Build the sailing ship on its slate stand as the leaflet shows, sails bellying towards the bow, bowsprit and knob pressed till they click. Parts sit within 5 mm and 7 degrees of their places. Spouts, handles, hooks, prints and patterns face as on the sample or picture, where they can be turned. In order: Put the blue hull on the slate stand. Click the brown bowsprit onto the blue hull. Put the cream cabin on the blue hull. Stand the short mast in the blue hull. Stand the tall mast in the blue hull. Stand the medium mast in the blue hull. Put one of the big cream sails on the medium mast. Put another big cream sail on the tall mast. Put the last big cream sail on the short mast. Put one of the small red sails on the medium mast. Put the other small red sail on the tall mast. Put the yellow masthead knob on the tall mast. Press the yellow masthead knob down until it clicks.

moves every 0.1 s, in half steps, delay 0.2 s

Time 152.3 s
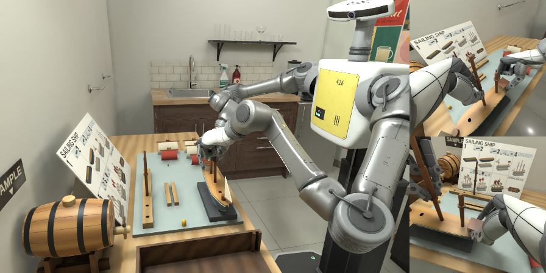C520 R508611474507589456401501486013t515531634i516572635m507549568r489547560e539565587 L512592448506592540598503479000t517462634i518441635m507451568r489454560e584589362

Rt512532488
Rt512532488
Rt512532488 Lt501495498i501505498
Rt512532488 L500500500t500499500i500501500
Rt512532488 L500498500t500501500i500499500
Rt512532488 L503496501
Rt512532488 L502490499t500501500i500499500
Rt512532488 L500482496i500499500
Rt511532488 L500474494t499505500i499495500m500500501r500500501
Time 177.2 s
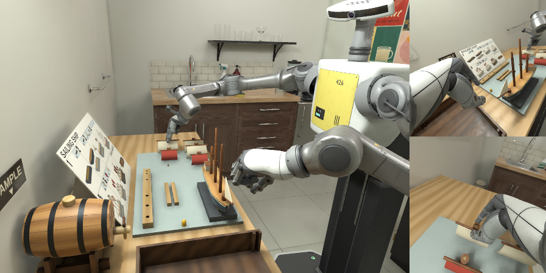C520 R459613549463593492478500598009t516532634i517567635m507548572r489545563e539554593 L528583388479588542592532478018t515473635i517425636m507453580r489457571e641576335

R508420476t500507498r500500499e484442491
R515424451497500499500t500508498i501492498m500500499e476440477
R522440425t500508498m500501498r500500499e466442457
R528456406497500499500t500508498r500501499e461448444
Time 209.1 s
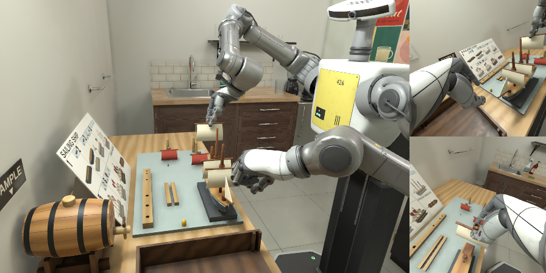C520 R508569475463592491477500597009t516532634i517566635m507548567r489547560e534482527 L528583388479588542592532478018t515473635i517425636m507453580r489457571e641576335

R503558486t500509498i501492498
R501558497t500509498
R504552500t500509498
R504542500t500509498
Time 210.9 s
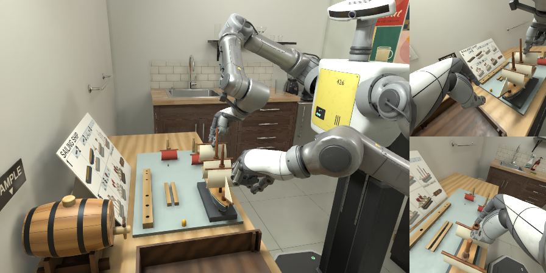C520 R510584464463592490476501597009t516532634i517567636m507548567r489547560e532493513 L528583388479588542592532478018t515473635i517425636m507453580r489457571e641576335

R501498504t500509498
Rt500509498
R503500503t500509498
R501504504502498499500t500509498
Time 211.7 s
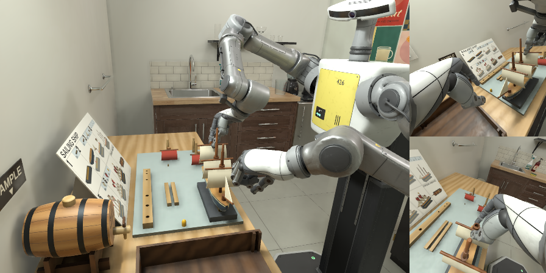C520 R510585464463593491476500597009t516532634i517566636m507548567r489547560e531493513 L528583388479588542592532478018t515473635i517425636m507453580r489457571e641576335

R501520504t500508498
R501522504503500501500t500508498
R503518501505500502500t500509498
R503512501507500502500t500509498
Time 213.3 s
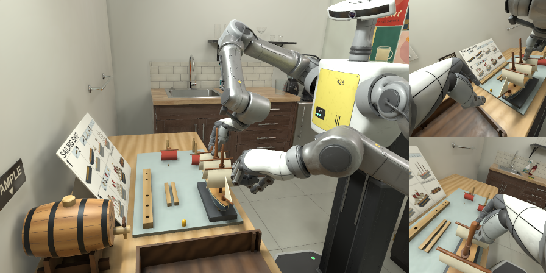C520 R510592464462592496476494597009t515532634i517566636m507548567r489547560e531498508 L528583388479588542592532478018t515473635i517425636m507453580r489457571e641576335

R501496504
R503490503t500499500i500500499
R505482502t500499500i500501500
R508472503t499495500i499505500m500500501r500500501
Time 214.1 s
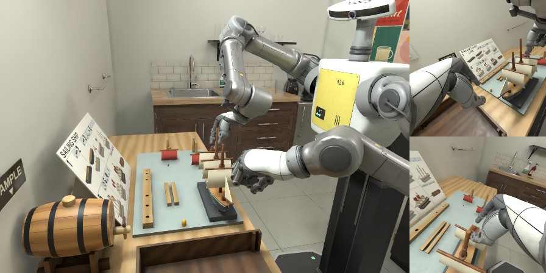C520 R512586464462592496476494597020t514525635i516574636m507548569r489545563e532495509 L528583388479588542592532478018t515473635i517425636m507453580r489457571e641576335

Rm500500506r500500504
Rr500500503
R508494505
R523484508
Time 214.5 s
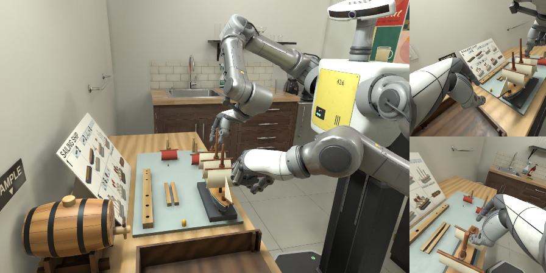C520 R512585464462592496476494597024t514522635i516578636m507546578r489543570e532494510 L528583388479588542592532478018t515473635i517425636m507453580r489457571e641576335

R533476519
R535472536m500500501
R511484556
R470508572499502498500e488494558
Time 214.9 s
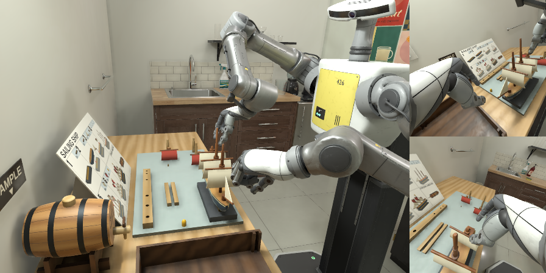C520 R516581466462592496476495597024t514522635i516578636m507547579r489543571e533491511 L528583388479588542592532478018t515473635i517425636m507453580r489457571e641576335

R439526581
R429532583497502499500
R433530582
R436528583498500501500
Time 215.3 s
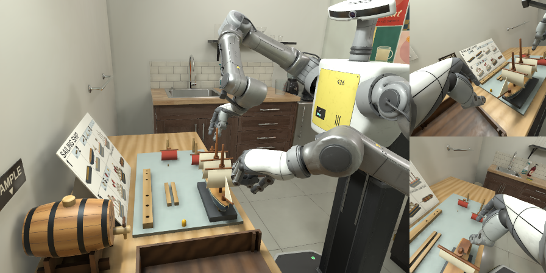C520 R509584481463593495476495597024t514522635i516578636m507547580r489543571e531489523 L528583388479588542592532478018t515473635i517425636m507453580r489457571e641576335

R435528581498500501500
R433528582
R431530582498502501500
R431530582498502501500
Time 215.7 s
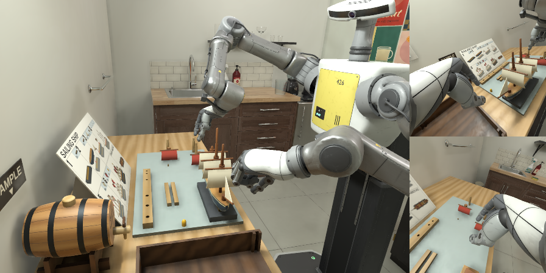C520 R495590497463593494477497597024t514522635i516578636m507547580r489543571e528493539 L528583388479588542592532478018t515473635i517425636m507453580r489457571e641576335

R433530582
R433528582498500501500e500522549
R433528582
R434530579498502501500
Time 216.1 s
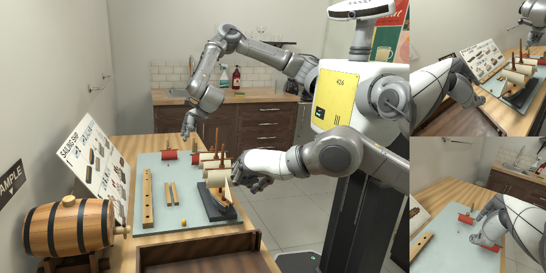C520 R480597514463593493478498597024t514522635i516578636m507547580r489543571e527497552 L528583388479588542592532478018t515473635i517425636m507453580r489457571e641576335

R441538570498502501500
R452552559
R470556539498500501500
R486552518
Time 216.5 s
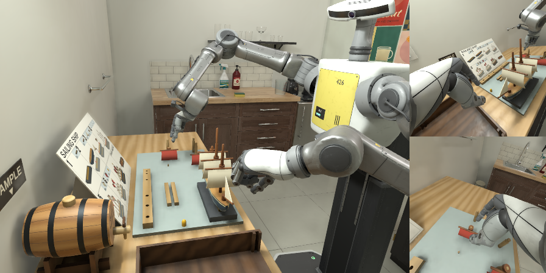C520 R466605529464593493478499598024t514522635i516578636m507547580r489543571e527503561 L528583388479588542592532478018t515473635i517425636m507453580r489457571e641576335

R498534505
R503514501
hold
R502498499
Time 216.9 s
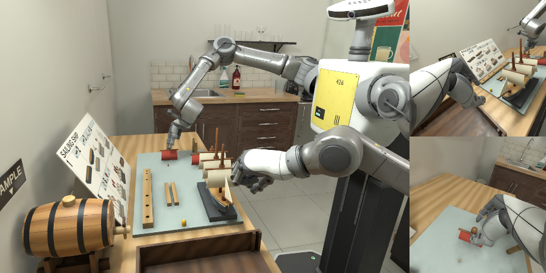C520 R463614533464593492479500598024t514522635i516578636m507547580r489543571e525511563 L528583388479588542592532478018t515473635i517425636m507453580r489457571e641576335

hold
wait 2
R503508501t501505500i500494500
R502518499t501507500i500493500
R500524500i500493500
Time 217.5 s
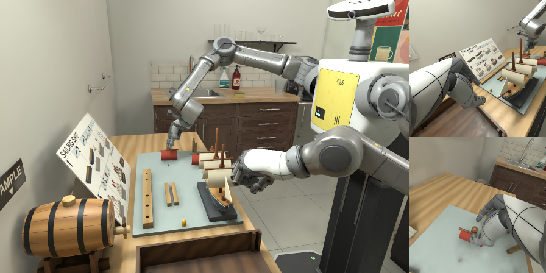C520 R463614532464593492478500598024t514522635i516578636m507547580r489543571e525511562 L528583388479588542592532478018t515473635i517425636m507453580r489457571e641576335

R501522502t501506500i500493500
R501512504t501505500i500493500
R503504503t501505500i501492500
Rt500501499i500496499
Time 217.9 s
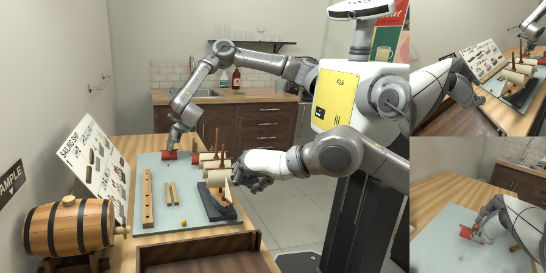C520 R463619532464593492479500598013t515529635i517571636m507547580r489543571e524514561 L528583388479588542592532478018t515473635i517425636m507453580r489457571e641576335

Rt501505498i501493497m500500499r500500499
Rt501510497i501489496m500500497r500500497
Rt501510498m500500496
Rt501509498r500500497
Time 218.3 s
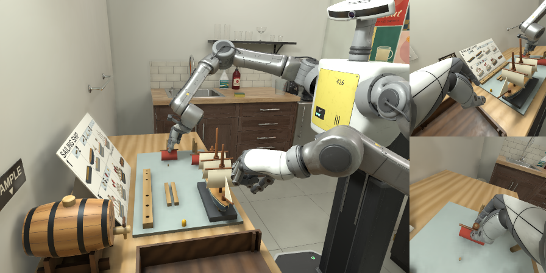C520 R463619532464593492479500598009t515531634i517567636m507547580r489543571e524515561 L528583388479588542592532478018t515473635i517425636m507453580r489457571e641576335

Rt501509498m500500497r500500497
Rt501509498m500500497r500500497
R503498501
R503496501t501509498m500500497r500501497
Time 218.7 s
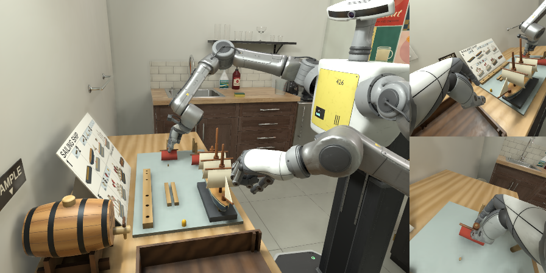C520 R463619532464593492478500598008t516532634i517567636m507547576r489543567e524515561 L528583388479588542592532478018t515473635i517425636m507453580r489457571e641576335

R503486501
R503474501t500508498m500500497r500501497
R503462501
R503452501t500508498m500500497r500501498
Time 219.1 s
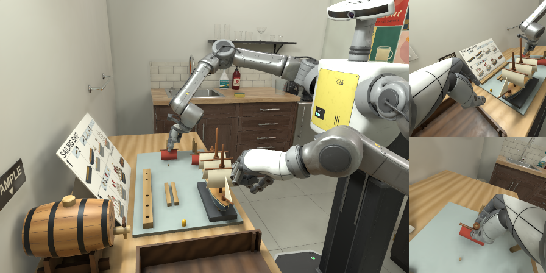C520 R463618532464593492478500598008t516532634i516567636m507547572r489544563e524514561 L528583388479588542592532478018t515473635i517425636m507453580r489457571e641576335

R506436493
R508422482e512450491
R514424458t500509498m500501498r500502499e508452477
R523432433501500502500t500509498
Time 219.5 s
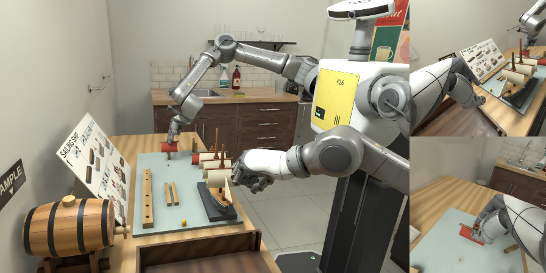C520 R463607531464593492478500598008t515532634i517566636m507547569r489545561e526508563 L528583388479588542592532478018t515473635i517425636m507453580r489457571e641576335

R529448414t500509498
R531462402t500509498
R532468400t500509498
R532468400500498500500t500509498
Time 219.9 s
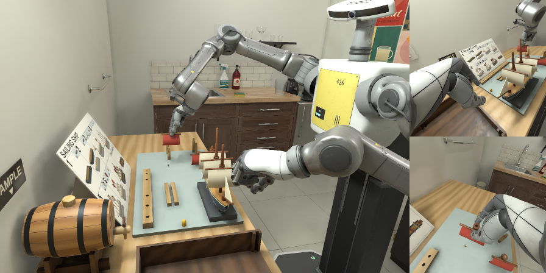C520 R468594516463592492478500598009t515532634i517566636m508548568r489547560e527499556 L528583388479588542592532478018t515473635i517425636m507453580r489457571e641576335

R533468402t500510497i501491497
R534468399498498501500t500510497
R534468399t500509498
R532468400t500509498
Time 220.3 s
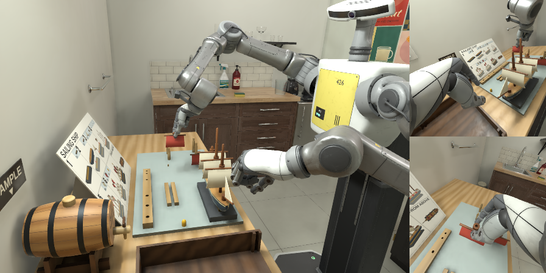C520 R475588495463592492478499597009t515532634i517566635m508548568r489547560e526497542 L528583388479588542592532478018t515473635i517425636m507453580r489457571e641576335

R532468400t500509498e512494414
R533466402500498500500t500510498i501492498
R534466399t500510498
R534468401499498503500t500510498
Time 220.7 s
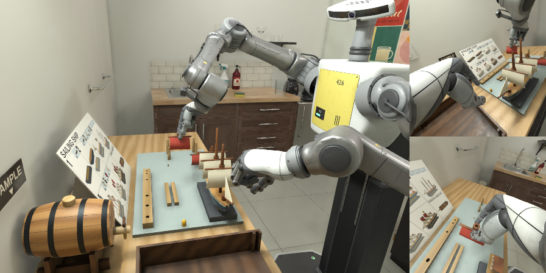C520 R481581473463592492477500597009t515531634i517566635m508548568r489547560e528495525 L528583388479588542592532478018t515473635i517425636m507453580r489457571e641576335

R533468402t500509497
R532468400t500509497i501490497
R533468402t500509497
R537470406498498501500t500509498
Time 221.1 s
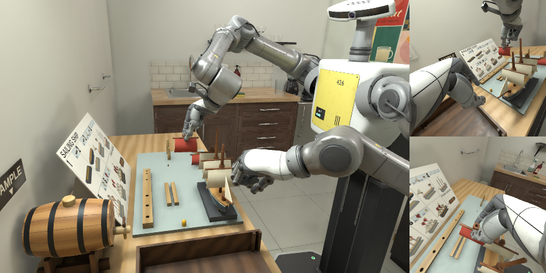C520 R488574452462592491476499597009t516532634i517566636m508548568r489547560e533495508 L528583388479588542592532478018t515473635i517425636m507453580r489457571e641576335

R548472419t500509498
R560478438t500509498
R567486468t500509498
R569494490t500509498i501491498
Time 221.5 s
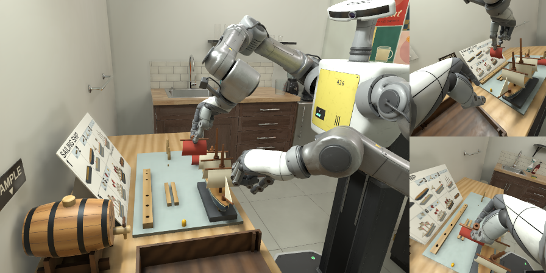C520 R497569433462592491476500597009t515532634i517566636m508548568r489547560e540496492 L528583388479588542592532478018t515473635i517425636m507453580r489457571e641576335

R569500507t500510498
R563502512t500510498
R553504514t500509497
R541506512t500509498
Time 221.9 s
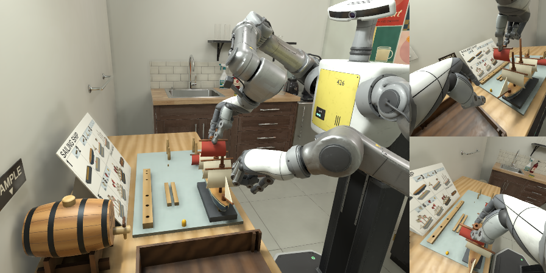C520 R511568431461592490475500597009t515532634i517566636m508548568r489547560e543493489 L528583388479588542592532478018t515473635i517425636m507453580r489457571e641576335

R525502510t500509498
Rt500509498
Rt500509498
Rt500509498
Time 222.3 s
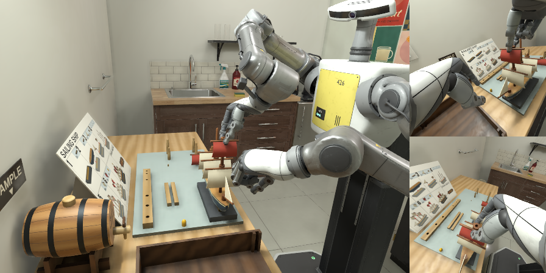C520 R518569432461592490475500597009t515532634i517566636m508548568r489547560e544492489 L528583388479588542592532478018t515473635i517425636m507453580r489457571e641576335

Rt500509498
Rt500509497
Rt500509497
Rt500509498
R501500504t500509498
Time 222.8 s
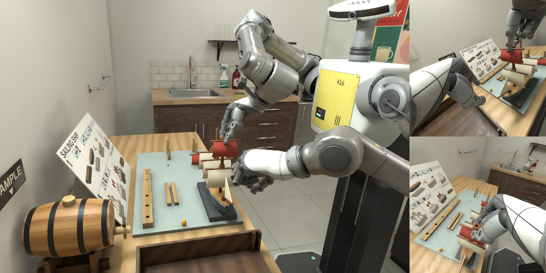C520 R518569432462592490476500597009t515532634i517566636m508548568r489547560e543491489 L528583388479588542592532478018t515473635i517425636m507453580r489457571e641576335

R501506504500498500500t500509498
R501510504t500509498
R501514504498498501500t500509498
R501516504t500509498
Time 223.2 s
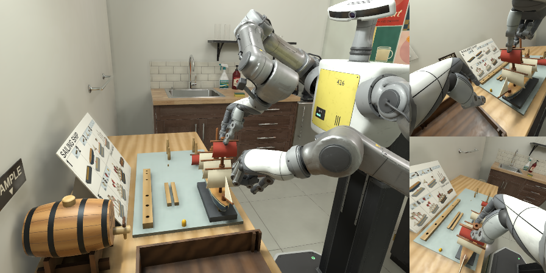C520 R518570432462592490475500597009t515532634i517566636m508548568r489547560e543492489 L528583388479588542592532478018t515473635i517425636m507453580r489457571e641576335

R501520504500500500500t500509498
R503524501502500499500t500509498
R503520501506500500500t500509498
R504512499510500503500t500509498
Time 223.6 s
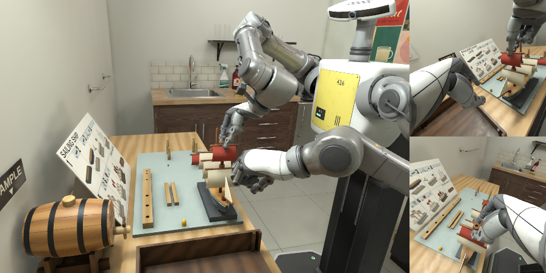C520 R518573432462592490474500597009t515532634i517566636m508548568r489547560e543494489 L528583388479588542592532478018t515473635i517425636m507453580r489457571e641576335

Rt500509498
Rt500509498
Rt500509498
Rt500509498
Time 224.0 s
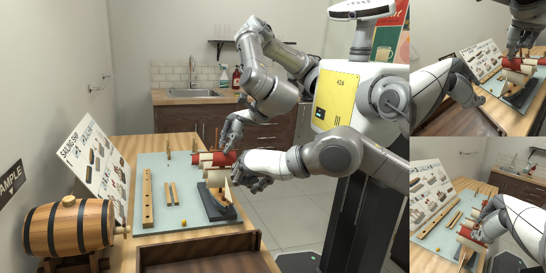C520 R518577432461592494474495597009t515532634i517566636m508548568r489547560e544496486 L528583388479588542592532478018t515473635i517425636m507453580r489457571e641576335

R501498504t500509497
Rt500509497
Rt500509497
Rt500509498
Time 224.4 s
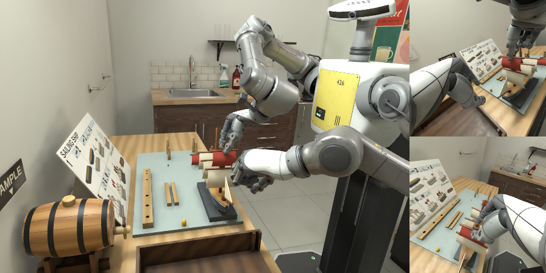C520 R518577432461592494474495597009t515532634i517566636m508548568r489547560e544496486 L528583388479588542592532478018t515473635i517425636m507453580r489457571e641576335

Rt500507499i501493498
R501500504t500502499i501498499
Rt500500499i500501500
R501498502t500499500
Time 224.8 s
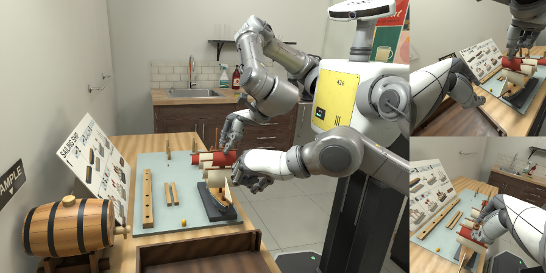C520 R518577432461592494474495597009t515532634i517566636m508548568r489547560e544496486 L528583388479588542592532478018t515473635i517425636m507453580r489457571e641576335

R503492503
R505484502t500499500i500501500
R508476503t500498500i500503500
R508468505t499494500i499508500m500499503r500499503
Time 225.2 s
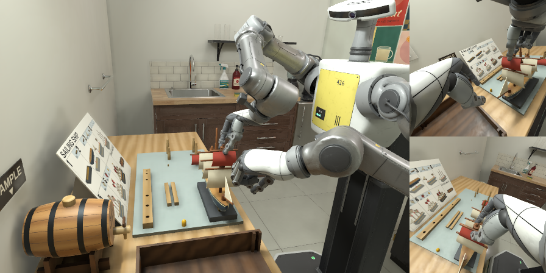C520 R518576432461592494474495597012t515530634i517568636m508548568r489547560e544496486 L528583388479588542592532478018t515473635i517425636m507453580r489457571e641576335

R508464505t498491500i499511499m500499505r500497506
R508476503t499493500i500508499m499498508r500497507
Rt499497500m499499508r500498507
Rt500501500m499500507r500499505
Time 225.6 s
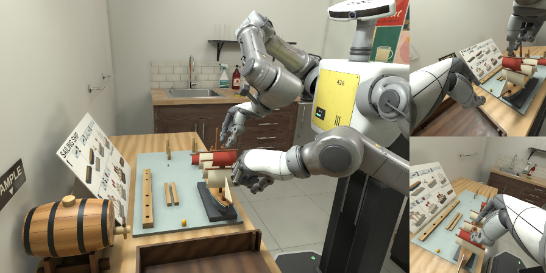C520 R519571432461592494474496597020t514525634i516575636m508547570r489546563e544493487 L528583388479588542592532478018t515473635i517425636m507453580r489457571e641576335

Rm500501504
R503496503t500501500r500500502
R516488507
R530480512m500500501e511480500
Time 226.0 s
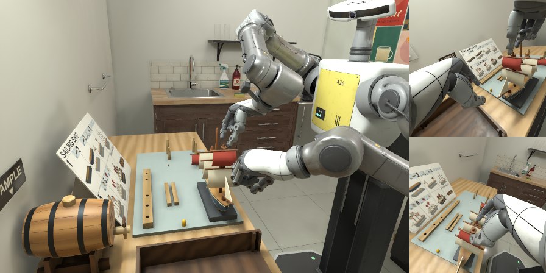C520 R519570432461592494474495597024t514523634i516579635m507546579r489543570e545492487 L528583388479588542592532478018t515473635i517425636m507453580r489457571e641576335

R543474528e518458508
R544478547e514452520
R519502572499502498500e491470542
R487528589
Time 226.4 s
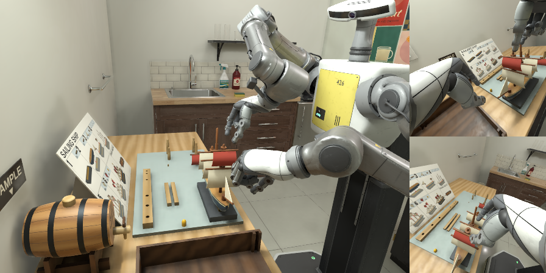C520 R524567435461592494474495597024t514523634i516579635m507547580r489543571e547487488 L528583388479588542592532478018t515473635i517425636m507453580r489457571e641576335

R468544600
R466544599499502498500
R471542597
R472540594499502498500
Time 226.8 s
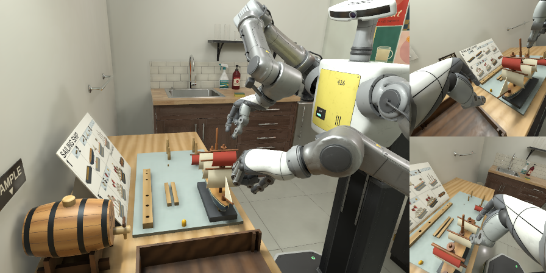C520 R523571451461592493475496597024t514523634i516579635m507547580r489543571e542483500 L528583388479588542592532478018t515473635i517425636m507453580r489457571e641576335

R473542596
R469544598
R469542598499502498500
R469542598
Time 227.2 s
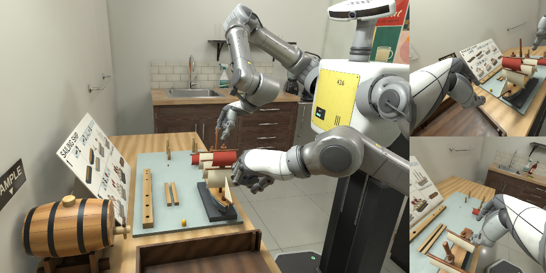C520 R517580471462592493475498597024t514523634i516579635m507547580r489543571e535485515 L528583388479588542592532478018t515473635i517425636m507453580r489457571e641576335

R471542597500502500500
R470542595500502500500
R471542597
R470542595499502498500
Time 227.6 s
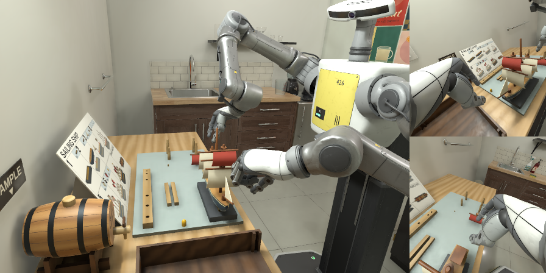C520 R509590491463592492476498597024t514523634i516579635m507547580r489543571e530489531 L528583388479588542592532478018t515473635i517425636m507453580r489457571e641576335

R470544595
R471546591498502501500
R478554575498502501500
R485562555
